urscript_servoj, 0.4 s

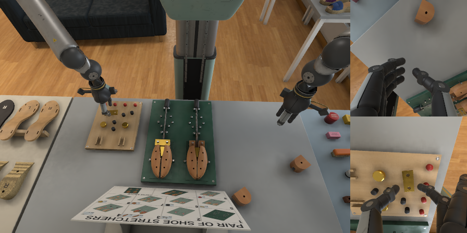R joints 79 83 -126 124 -50 -25 -64, 273 -393 38, 0 0 -100, -99 -12 0, 38, tips 0 -29 145, 23 102 129, 0 27 146, -23 99 133. L joints 99 67 -123 127 -68 -12 -73, 373 325 137, 0 1 -100, 77 -63 0, 15, tips 0 17 145, 23 -16 147, 0 -15 147, -23 -15 147. Torso joints 901. Base. Camera 814 -42 775, -57 -5 -82, -5 100 -2
servoj([1.3834, 1.4421, -2.1921, 2.1675, -0.8716, -0.4426, -1.1248]) # right
rq_move(178) # right
set_thumb([0.000, -0.029, 0.145]) # right
set_index([0.023, 0.102, 0.129]) # right
set_middle([0.000, 0.027, 0.146]) # right
set_ring([-0.023, 0.099, 0.133]) # right
servoj([1.7291, 1.1610, -2.1502, 2.2086, -1.1811, -0.2065, -1.2685]) # left
rq_move(225) # left
set_thumb([0.000, 0.017, 0.145]) # left
set_index([0.023, -0.016, 0.147]) # left
set_middle([0.000, -0.015, 0.147]) # left
set_ring([-0.023, -0.015, 0.147]) # left
set_torso([0.901])
set_base([0.000, 0.000, 0.0000])

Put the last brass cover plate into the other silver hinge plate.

servoj([1.3274, 1.3985, -2.2082, 2.1100, -0.7826, -0.4412, -1.1590]) # right
set_thumb([0.000, -0.028, 0.144]) # right
set_index([0.023, 0.102, 0.130]) # right
set_ring([-0.023, 0.103, 0.129]) # right
set_ring([-0.023, -0.016, 0.147]) # left
set_base([0.000, 0.000, 0.0004])
